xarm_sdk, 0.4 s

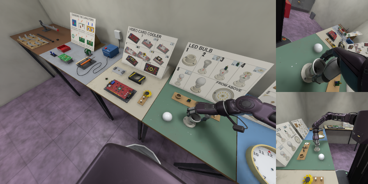R 432 -118 80, -1 -1 -100, -11 99 -1, 52, tips 13 5 105, 19 71 106, 4 70 106, -9 36 47, -18 35 42. Base. Camera 113 37 548, 50 32 -80, 54 -84 0
arm.set_servo_cartesian([431.9, -117.6, 80.5, -179.6, -0.5, -173.4])
arm.set_gripper_position(553)
arm.move_thumb(13.2, 5.5, 104.9)
arm.move_index(19.2, 71.4, 105.8)
arm.move_middle(4.3, 69.6, 105.6)
arm.move_ring(-8.5, 35.8, 46.6)
arm.move_little(-18.2, 35.2, 42.3)
base.move(0.0, 0.0, 0.0)

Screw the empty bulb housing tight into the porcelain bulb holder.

arm.set_servo_cartesian([431.8, -116.2, 79.9, -180.0, -0.4, -120.3])
arm.set_gripper_position(541)
arm.move_thumb(13.1, 6.1, 105.0)
arm.move_index(19.2, 71.2, 105.8)
arm.move_middle(4.4, 69.6, 105.5)
arm.move_ring(-8.6, 36.0, 46.3)
arm.move_little(-17.8, 35.2, 42.3)
base.move(-0.1, -0.1, 0.0)
